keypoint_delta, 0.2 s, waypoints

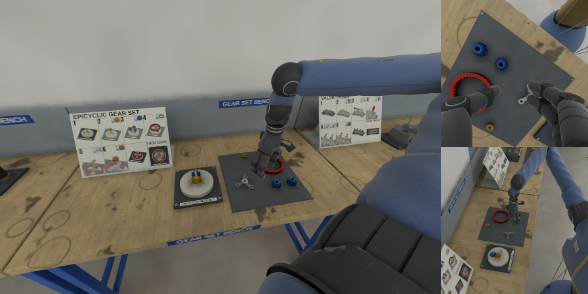R 187 482 496, 0 100 0, -76 0 -65, 53, tips 0 -39 176, 15 37 178, -15 37 178. Head -33 37. Camera 587, 0 60 80, 100 0 0

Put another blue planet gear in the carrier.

R531516497497499497504500503t500501500i500500499m500500500 E501500
